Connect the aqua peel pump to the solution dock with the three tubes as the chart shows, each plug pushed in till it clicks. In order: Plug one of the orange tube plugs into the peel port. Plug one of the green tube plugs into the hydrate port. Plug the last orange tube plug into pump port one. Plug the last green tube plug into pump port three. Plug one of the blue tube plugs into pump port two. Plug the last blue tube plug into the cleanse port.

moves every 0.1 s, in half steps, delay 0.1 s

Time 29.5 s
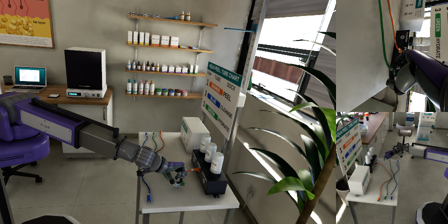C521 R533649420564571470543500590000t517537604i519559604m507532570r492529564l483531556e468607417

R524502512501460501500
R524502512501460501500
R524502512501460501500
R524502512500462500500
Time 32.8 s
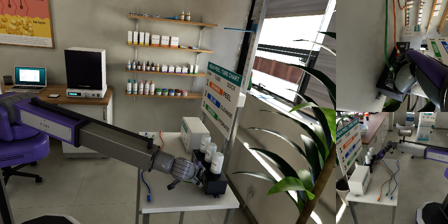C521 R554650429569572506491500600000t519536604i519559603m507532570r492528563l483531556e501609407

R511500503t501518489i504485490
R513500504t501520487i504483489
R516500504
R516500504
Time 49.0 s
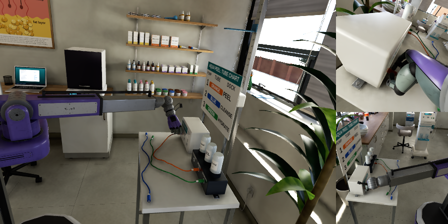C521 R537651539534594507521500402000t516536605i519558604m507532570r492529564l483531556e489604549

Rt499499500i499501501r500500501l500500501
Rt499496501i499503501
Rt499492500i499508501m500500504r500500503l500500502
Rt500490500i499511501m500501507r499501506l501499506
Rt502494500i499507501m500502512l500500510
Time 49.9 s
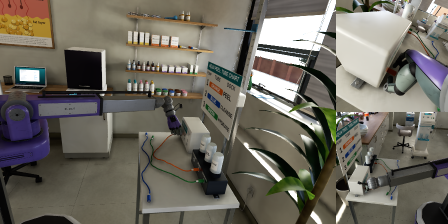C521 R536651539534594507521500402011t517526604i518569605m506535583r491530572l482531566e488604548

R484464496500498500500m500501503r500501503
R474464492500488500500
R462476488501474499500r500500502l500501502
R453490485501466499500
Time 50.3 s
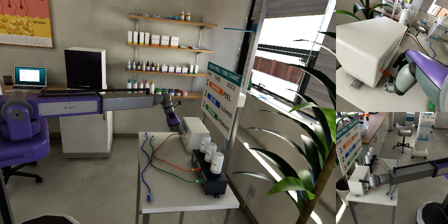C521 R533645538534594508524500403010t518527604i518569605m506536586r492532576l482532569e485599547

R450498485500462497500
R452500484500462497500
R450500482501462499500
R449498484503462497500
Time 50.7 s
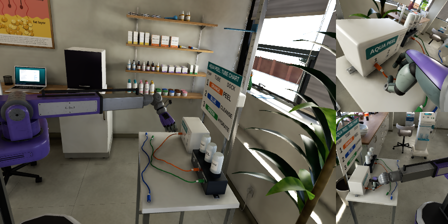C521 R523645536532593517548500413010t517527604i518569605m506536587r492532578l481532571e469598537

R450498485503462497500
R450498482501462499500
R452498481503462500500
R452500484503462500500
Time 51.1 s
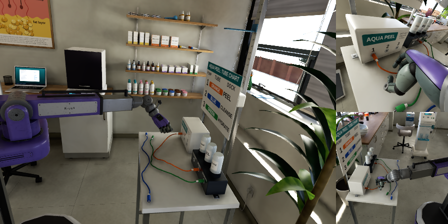C521 R513645533527593526571500429010t517527604i518569605m506536587r492532578l481532571e456599525

R453504485503462500500
R454510484501462499500
R454514484503462500500
R456516485503464500500
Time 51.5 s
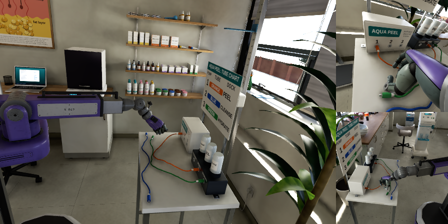C521 R503646531519592534587500451010t517527604i518569605m506536587r492532578l481532571e445600513

R459514485503464500500
R463512489503468500500
R472510489503476500500
R479508493501484499500
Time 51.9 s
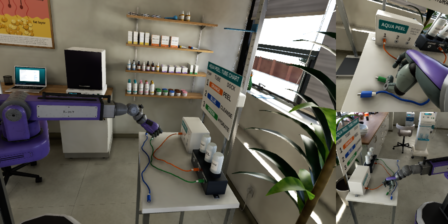C521 R494649528510592539597500475010t517527604i518569605m506536587r492532578l481532571e438602502

R489504495500490500500
R493502496500494500500
R497500497501496501500
hold
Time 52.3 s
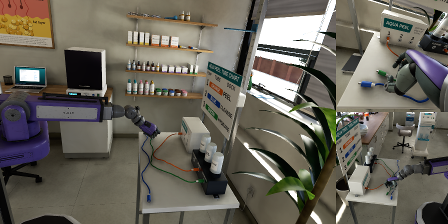C521 R491651528507591540599500483010t517527604i518569605m506536587r492532578l481532571e436604499

R499498499
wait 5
R500500500
hold
hold
hold
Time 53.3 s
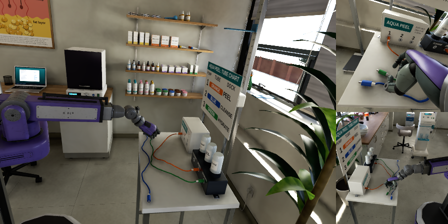C521 R491651528506591540599500484010t517527604i518569605m506536587r492532578l481532571e437604499

R501504504
R503512511
R509522522500498500500
R510530530
R509532522499498499500
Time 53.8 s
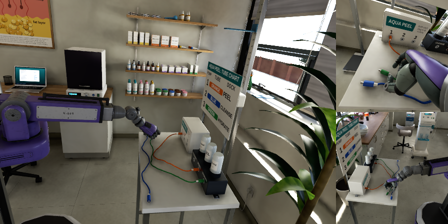C521 R492653530506591540599500485010t517527604i518569605m506536587r492532578l481532571e438606501

R503530511
R500522503
R499512499
R500506497
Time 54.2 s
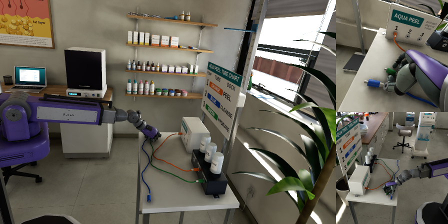C521 R493660534506592540599500486010t518527604i518569605m506536587r492532578l481532571e439611504

hold
Rt499501501i500499501
Rt499505500i500496500
hold
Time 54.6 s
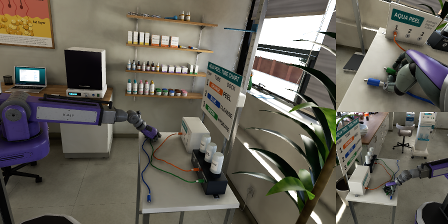C521 R493660534506591540599500486010t518527603i518568605m506536587r492532578l481532571e440611504

R500504500i500496500
Ri500496500
Ri501496500
Rt499503500i501495499
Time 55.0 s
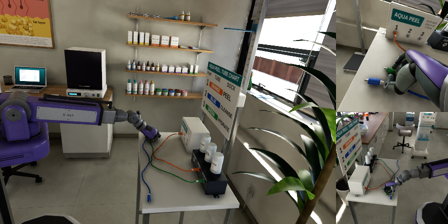C521 R493660534506592540599500486004t518530603i518563605m506536587r492532578l481532571e439611504

Rt499504500i501495499
Ri500495499
Rt499502500i499500500
Rt500508497i502492496m500499498r500499498l501500499
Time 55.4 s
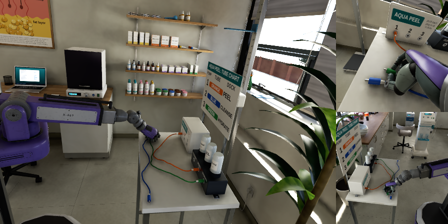C521 R493660534506592540599500486000t518532604i519558604m506536587r492532578l481532571e439611504

Rt501516492i504485490m500498496r500499496l502499496
Rt502521487i505480484m500498496
Rt501522486m500498496r500499496l502499496
Rm500498496r500499496l502499496
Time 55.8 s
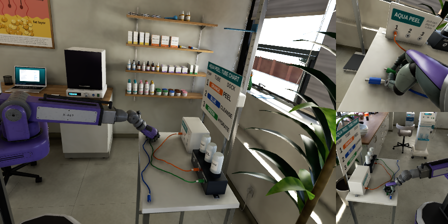C521 R493660534506592540599500486000t519534604i519556603m506535583r492531575l482532567e439611504

Rm500499496r500499496l501499496
Rm500499496r500499496l501499496
Rt501522485i504482486m500499496r500499496l501500496
Rm500499496r500499496
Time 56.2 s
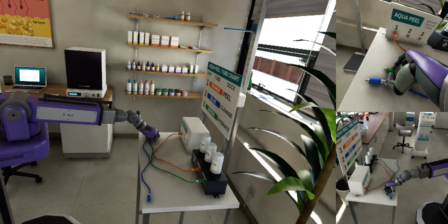C521 R493660534506592540599500486000t519535605i519556603m506533579r492530571l483530562e439611504

Rm500499496r500499496l500500498
Ri504481485m500499496r500499496l500500498
hold
Rm500500497r500500497l500501499
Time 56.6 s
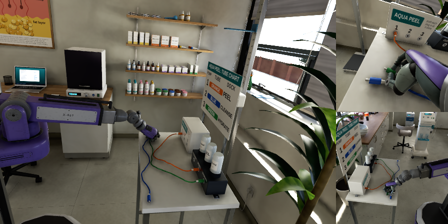C521 R493660534506591540599500485000t519535605i520556603m507532573r492528566l483530558e439611504

R501500499
R501494499
R503484497m500501498r499501498l501500500
R504472496500502500500
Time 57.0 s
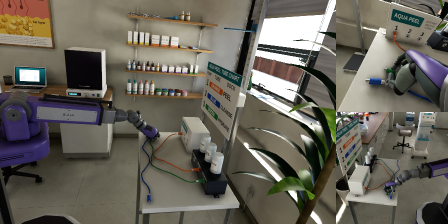C521 R493659534506592540599500485000t518535605i520556603m507532571r492528565l483531557e439611504

R510468490500512500500
R518472481500526500500
R528476474500534500500
R532480473500538500500
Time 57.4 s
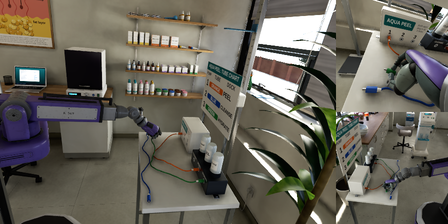C521 R496653531511592539596500474000t517536606i520556603m507533570r492529564l483531557e440606505

R533482471500538500500
R535484470499540499500
R533486468499540499500
R535490470499540499500
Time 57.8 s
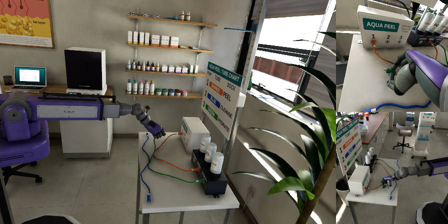C521 R503650525521592535586500449000t517536606i520556603m507533570r492529564l483531557e444603508

R535492470500538500500
R535496470500538500500
R536498468499540499500
R536500468499540499500
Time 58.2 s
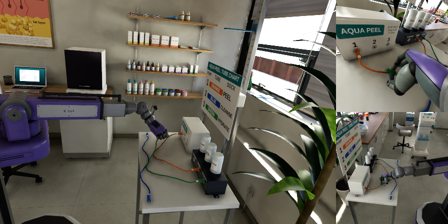C521 R511649519529591528569500427000t517536606i520556603m507533570r492529564l483531557e451602511

R535500470499538501500
R535500470499538501500
R535502470500538500500
R535504470499538499500
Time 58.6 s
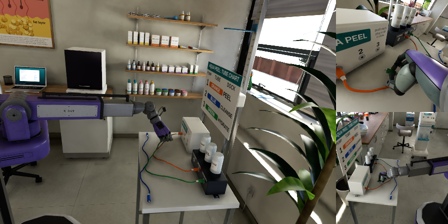C521 R519649512535592519546500411000t517536606i520556603m507533570r492529564l483531557e461603515

R536504471500538500500
R538504473499538501500
R538504478499532501500
R537504488500518500500
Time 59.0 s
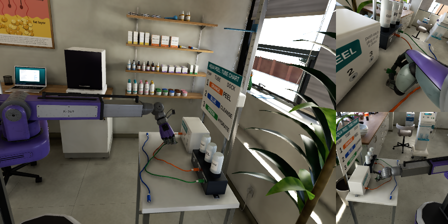C521 R527651506539592508520500402000t517536606i520556603m507533570r492529564l483531557e474604518

R532504495
R523502500500502500500
R511500500
R506498500
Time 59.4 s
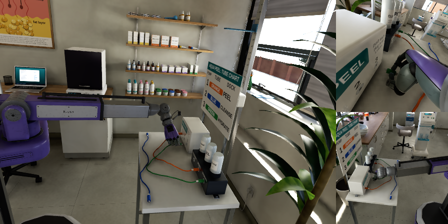C521 R533652506539592506515500401000t517536606i520556603m507533570r492529564l483531557e482605519

R501498499
hold
hold
R504498499500502497500
R511498500
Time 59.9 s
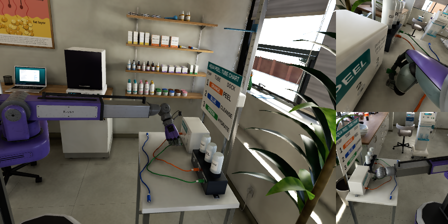C521 R533652506539592506515500401000t517536606i520556603m507533570r492529564l483531557e483605520

R518498501500506494500
R523498502500508494500
R520498503
R516498501
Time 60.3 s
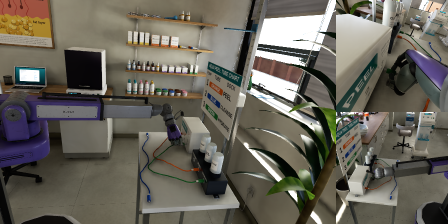C521 R538652506542590504510500401000t517536606i520556603m507533570r492529564l483531557e486606521

R511498500501500499500
R508498500
R510500501
R511500503
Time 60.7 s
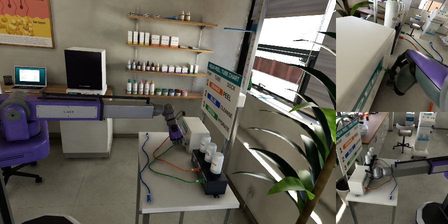C521 R540652506543590504510500401000t516536605i520556603m507533570r492529564l483531557e489606522

R511500503t505522483
R513500501
R514502503
R516502504
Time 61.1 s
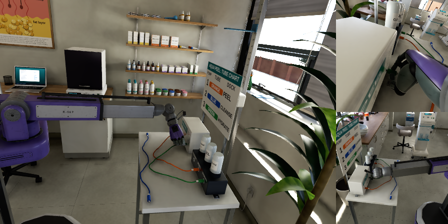C521 R541651507543590504510500400000t515536605i520556603m507533570r492529564l483531557e490606522

R514502503
R514502503
R517502503
R518502501
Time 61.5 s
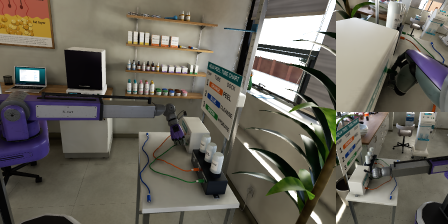C521 R542651507543590504510500400000t515536605i519556603m507533570r492529564l483531557e491606522

R518502501
R520502503
hold
hold
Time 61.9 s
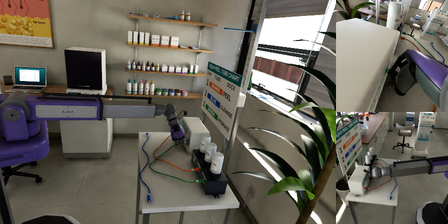C521 R542651507543590504510500400000t513537605i519557603m507533570r492529564l483531557e492606522

R513504501
R508504500t505516489i503484489r500500499
R504502499t502506497i501494497l501500500
R501502499t500499500i500501500r499500500l499500500
R501502499r499500500l500500501
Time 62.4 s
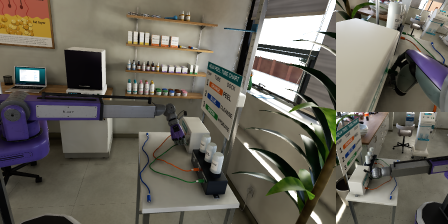C521 R542651507544590504510500400000t513536605i520557603m507533570r492529564l483531556e491606522

R501502499t500499499i500501500r500501500l500500501
Rt500499499r501500500l501500500
Rt500497500i499503501
Rt501493501i498508502m500500505r500500503l500500502
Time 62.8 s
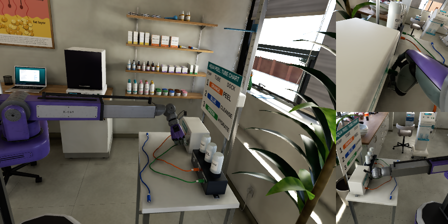C521 R542651507543590504510500401000t513534605i519559603m507533570r492529565l482531557e491606522

Rt503490499i498512502m500501511r499499506l500500509
Rt504494499i499508501m500502512r499502510l500500506
Rt503499499i500503500l500501509
Ri500499500m500503505r500502505
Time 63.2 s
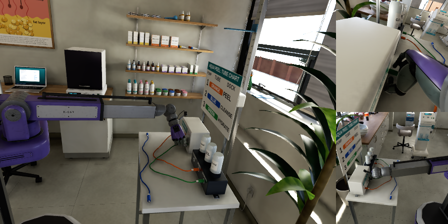C521 R542652507543590504510500401012t516525604i518570605m507534581r492530573l482531563e492606522

R497496497m500501503r500501504l500502506
Rm500501503l500501502
Rm500501503l500501502
Rl500500502
hold
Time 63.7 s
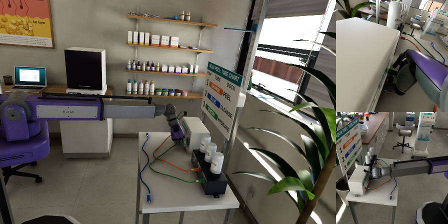C521 R542652507543590504510500401010t517527604i518569605m507536585r492531578l482532569e491606522

hold
R496492499
R493482499
R484468499
R476462499500496500500
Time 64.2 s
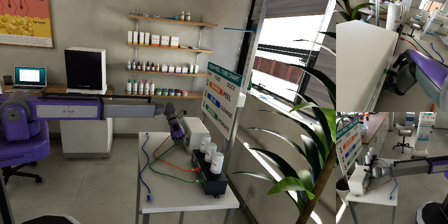C521 R542650507543590504510500401011t517527604i518569605m507536586r492531578l482532571e491604522

R463472503500482500500
R456486508500470500500
R451494511500464500500
R449496512500462500500
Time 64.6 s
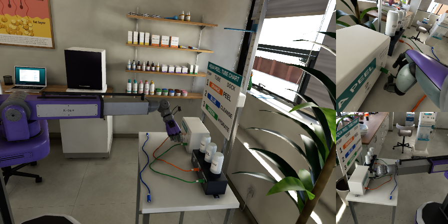C521 R535645508542590509522500402011t517527604i518569605m507536586r492531578l482532571e482600520

R448498514500462500500
R449498515500462500500
R451498516499464501500
R451498519500462500500
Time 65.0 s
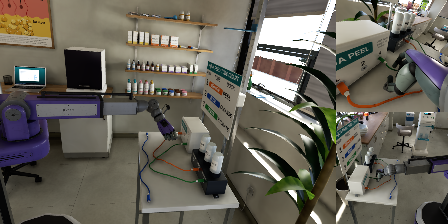C521 R523645512537590521550499413011t517527604i518569605m507536586r492531578l482532571e467600514

R454500522501462501500
R452500523501462501500
R455498526500462500500
R455498526500462500500
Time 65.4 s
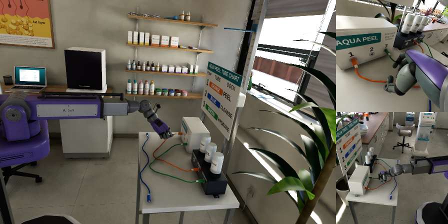C521 R513645517530591530571499430011t517527604i518569605m507536586r492531578l482532571e455599510

R457498528501462501500
R457500528501462501500
R457500528500462500500
R457500525500462500500
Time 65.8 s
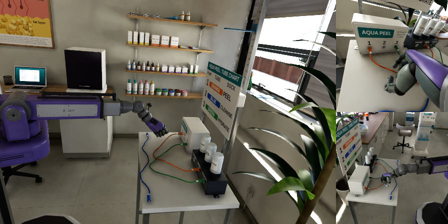C521 R504645524521591536588499452011t517527604i518569605m507536586r492531578l482532571e446599506

R457504525501462501500
R458508523501462501500
R458510523500462500500
R457512522500462500500
